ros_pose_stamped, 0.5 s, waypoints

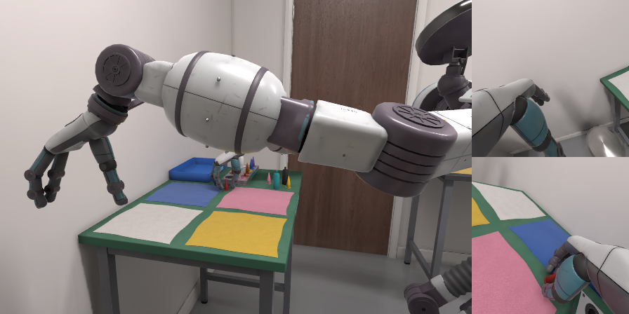R 885 -116 26, 0 1 -100, 94 35 0, 28, tips 22 34 154, 30 82 154, 6 82 155. L 954 610 216, 0 0 -100, -98 -20 0, 119, tips 21 13 152, 30 -130 154, 6 -130 154. Base. Camera 535 1078 413, 25 -95 -21, -97 -25 0
right_pose: {position: {x: 0.8849, y: -0.1164, z: 0.0262}, orientation: {x: -0.571, y: -0.821, z: -0.001, w: 0.003}}
right_gripper: {position: 0.0279}
right_thumb: {thumb_x: 0.0218, thumb_y: 0.0337, thumb_z: 0.1536}
right_index: {index_x: 0.0304, index_y: 0.0817, index_z: 0.1544}
right_middle: {middle_x: 0.0059, middle_y: 0.0823, middle_z: 0.1549}
left_pose: {position: {x: 0.9543, y: 0.6097, z: 0.2158}, orientation: {x: 0.774, y: -0.633, z: -0.001, w: 0.000}}
left_gripper: {position: 0.1190}
left_thumb: {thumb_x: 0.0214, thumb_y: 0.0135, thumb_z: 0.1519}
left_index: {index_x: 0.0299, index_y: -0.1296, index_z: 0.1536}
left_middle: {middle_x: 0.0058, middle_y: -0.1301, middle_z: 0.1545}
base: {forward: 0.0000, left: 0.0000, turn_left: 0.000}

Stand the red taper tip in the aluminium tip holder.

right_pose: {position: {x: 0.8850, y: -0.1164, z: 0.0264}, orientation: {x: -0.571, y: -0.821, z: -0.001, w: 0.003}}
right_gripper: {position: 0.0126}
right_thumb: {thumb_x: 0.0209, thumb_y: 0.0403, thumb_z: 0.1529}
right_index: {index_x: 0.0298, index_y: 0.0737, index_z: 0.1544}
right_middle: {middle_x: 0.0059, middle_y: 0.0727, middle_z: 0.1540}
left_pose: {position: {x: 0.9543, y: 0.6097, z: 0.2157}, orientation: {x: 0.774, y: -0.633, z: -0.001, w: 0.000}}
base: {forward: 0.0000, left: -0.0001, turn_left: 0.000}
